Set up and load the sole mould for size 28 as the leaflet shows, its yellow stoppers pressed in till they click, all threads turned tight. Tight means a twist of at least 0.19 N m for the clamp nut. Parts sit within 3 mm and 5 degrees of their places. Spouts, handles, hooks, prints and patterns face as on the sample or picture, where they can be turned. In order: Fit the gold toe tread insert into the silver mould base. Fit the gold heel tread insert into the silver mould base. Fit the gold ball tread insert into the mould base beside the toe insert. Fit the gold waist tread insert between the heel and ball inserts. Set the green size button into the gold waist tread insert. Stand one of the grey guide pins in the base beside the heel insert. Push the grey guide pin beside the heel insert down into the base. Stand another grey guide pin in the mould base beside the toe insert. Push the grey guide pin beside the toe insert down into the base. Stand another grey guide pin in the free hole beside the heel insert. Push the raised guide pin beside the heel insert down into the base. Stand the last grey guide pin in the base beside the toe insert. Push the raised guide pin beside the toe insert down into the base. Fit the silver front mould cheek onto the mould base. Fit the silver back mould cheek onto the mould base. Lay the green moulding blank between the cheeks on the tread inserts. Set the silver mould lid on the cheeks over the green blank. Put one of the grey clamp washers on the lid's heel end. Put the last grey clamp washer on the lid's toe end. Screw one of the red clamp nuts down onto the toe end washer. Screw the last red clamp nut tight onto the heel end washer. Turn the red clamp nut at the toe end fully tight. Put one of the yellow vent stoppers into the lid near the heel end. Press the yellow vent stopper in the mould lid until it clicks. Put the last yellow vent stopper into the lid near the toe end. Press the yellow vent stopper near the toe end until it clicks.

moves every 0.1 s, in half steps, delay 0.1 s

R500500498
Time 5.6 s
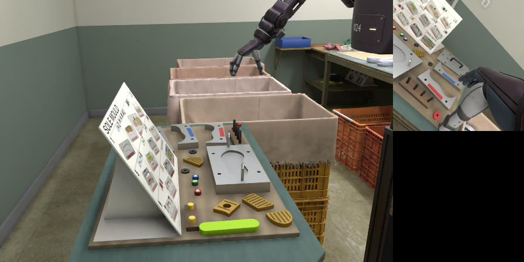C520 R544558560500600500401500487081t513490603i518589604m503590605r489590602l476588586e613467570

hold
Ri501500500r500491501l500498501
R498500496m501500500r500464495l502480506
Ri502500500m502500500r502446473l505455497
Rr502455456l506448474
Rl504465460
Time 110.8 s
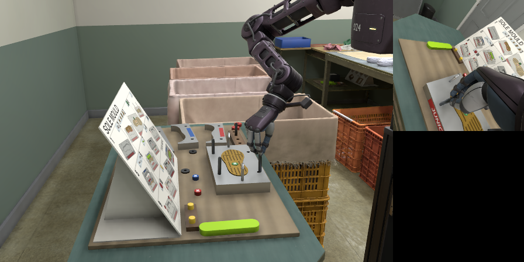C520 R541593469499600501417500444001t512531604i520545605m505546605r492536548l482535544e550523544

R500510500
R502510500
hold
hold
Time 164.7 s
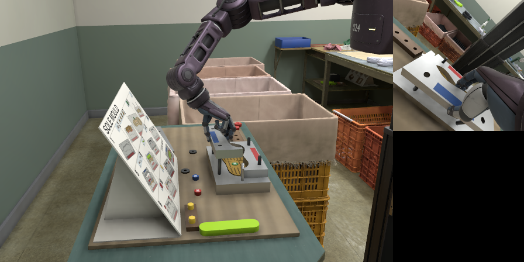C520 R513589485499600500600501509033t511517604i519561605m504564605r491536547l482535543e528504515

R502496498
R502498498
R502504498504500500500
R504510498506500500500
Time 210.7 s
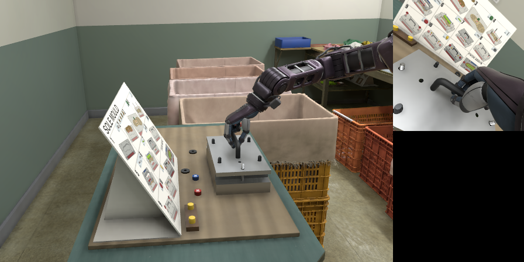C520 R527595486497600492400497502009t513531603i521555604m505551604r492535549l482534544e609546524

R502500498m500509502r500499506l500499503
Rt500495501r500499504l500500502
Rr500499504l500500501
Rt500498500l500500501
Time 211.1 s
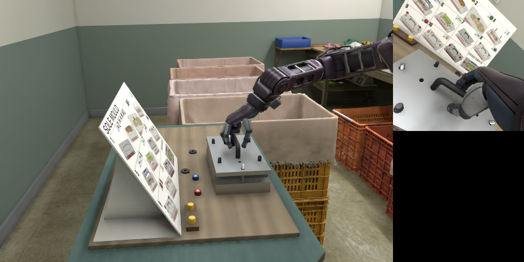C520 R528595486497600492400498502027t513520605i520559605m505560605r492534554l482533547e610546524

Rt500499500l500500501
Rl500500501
Rl501500503
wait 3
R500500498
R498500500
hold
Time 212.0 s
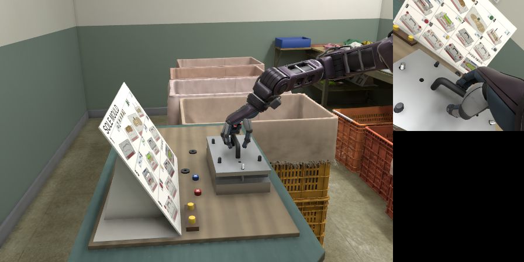C520 R528595486497600492400498502028t513519605i520559605m505560606r492533555l483533550e609546524

hold
hold
R500482498
R500464498
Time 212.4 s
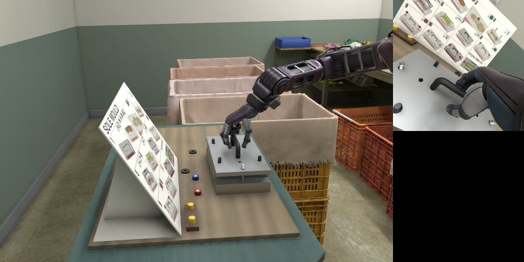C520 R527594486497600492400498502028t513519605i520559605m505560606r492533555l483533550e609546524

R498442498500506500500
R498434498500512500500
R498452498502512498500
R500478498
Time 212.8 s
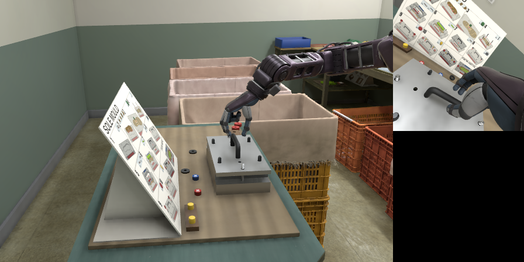C520 R527584486497600492400498508028t513519605i520559605m505560606r492533555l483533550e608543525

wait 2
R500500498
Rt500499500i500502500
Rt500493501i499509502m500492495
Rt500483501i497520501m499481481
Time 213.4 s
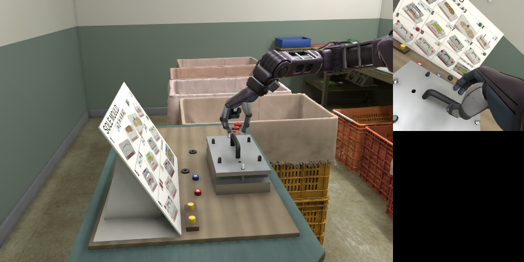C520 R527583486498600493400498509028t513519605i520560605m505560605r492533555l483533550e608543525

Rt500475499i495525499m500477465
Rt500477498i494521497m501485466
hold
Ri497504498m500500489
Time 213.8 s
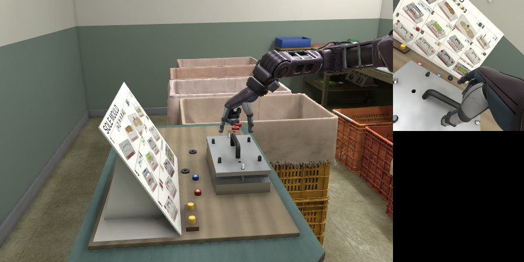C520 R527583486498600493400498509055t513494604i515587605m505536570r492533555l483533550e608543525

Rt500498499
hold
Rt500499500
hold
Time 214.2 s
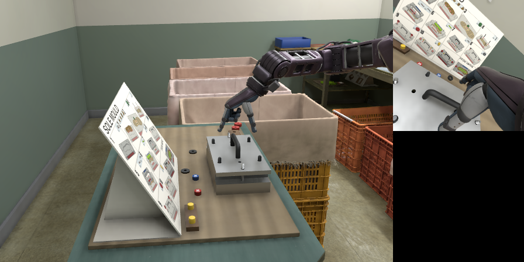C520 R527583486498600493400498509059t512489603i513586605m505536563r492533555l483533550e608543525

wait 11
R494500498500506500500t500506501i500496500
R486500499500512500500t501512499i500490494
R474500500500522500500t500515493i500489491
R466500501502528500500t500513488i500492489
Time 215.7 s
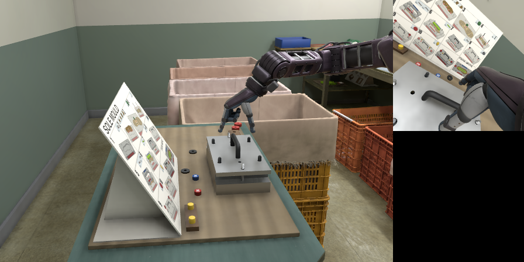C520 R525583486497600493401498514046t513498604i513577605m505536563r492533555l483533550e605544524

R460502499502534500500t500510488i501492489
R458502499502538500500t501511492i501490494e448506478
R456502498502540498500t500506499i501494498m500500499l500500499e444494477
R456500496502540498500t500500499i500499499l500499500e438484475
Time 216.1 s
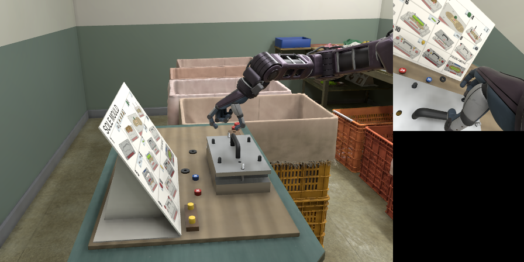C520 R518584487496600494407499536026t514512591i514565592m505536563r492533555l483533550e595545520

R456506494502540498500t500505499i501495498l500500499e438474475
R454510496502540498500t501514495i502485494m500500498r500501498l500500498e436462473
R452522498504540498500t500503499i500496499m500500501r500501500l500501500e436460469
R452534500502538498500t501508498i501493498m500500498r500501498l500500499e437474461
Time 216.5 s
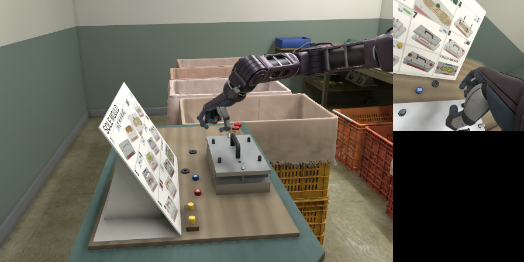C520 R509586487497600496419500559013t514521589i515556589m505536561r492534554l482533549e583539514

R454544500502538498500t500494502i499508503m500500501r500500501l500500501e440486455
R456544500502538498500e442488451
R462540499502540498500e444492447
R468536497502540500500e446490445
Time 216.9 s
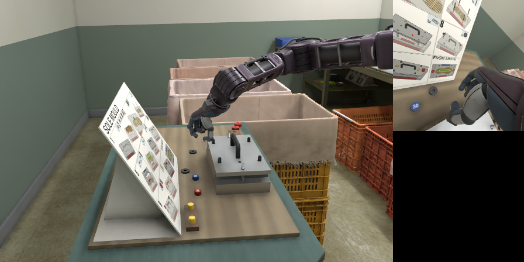C520 R500594487498600498437500578019t514518591i514561591m505536562r492534555l482533550e571537505

R472532496502538500500e452488446
R474530496502538498500e453492440
R476528496500538498500e457502438
R478530496500538498500e459510434
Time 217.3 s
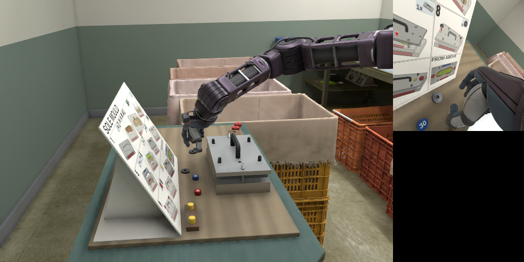C520 R494600487498600499459500591021t514516591i514563592m505536562r492534555l482533550e562536494

R480536496500534498500e465514433
R482538497500530498500e471522433
R488534497500520500500e480518448
R494526498502512500500e489514463
